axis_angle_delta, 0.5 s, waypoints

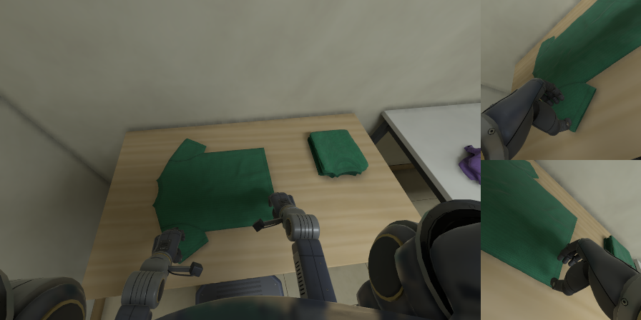R 319 -158 852, 0 0 -100, 100 0 0, 41, tips 15 19 124, 21 75 125, 4 75 125, -12 76 122, -27 78 109. L 234 179 853, 0 0 -100, -100 0 0, 41, tips 15 -19 124, 21 -75 125, 4 -75 125, -12 -76 122, -27 -78 109. Base. Camera 101 -8 1547, 55 -6 -83, -11 -99 0

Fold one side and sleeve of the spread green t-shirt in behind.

right position: 0.3 0.0 -3.5; gripper: 4.1; thumb: 0.0 0.0 0.0; index: 0.0 0.0 0.0; middle: 0.0 0.0 0.0; ring: 0.0 0.0 0.0; little: 0.0 0.0 0.0
left position: 0.0 -0.3 -3.6; gripper: 4.1; thumb: 0.0 0.0 0.0; index: 0.0 0.0 0.0; middle: 0.0 0.0 0.0; ring: 0.0 0.0 0.0; little: 0.0 0.0 0.0
